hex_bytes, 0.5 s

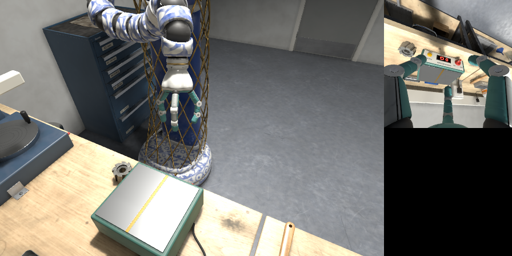R -54 446 539, -4 91 -40, 83 -20 -53, 91, tips 0 -55 147, 46 26 147, -46 26 147. Camera 1528, -2 66 75, 100 3 0

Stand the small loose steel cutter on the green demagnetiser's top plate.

4D343FA647646D78537DD8008107F47D27EA7EC82E7E87EC
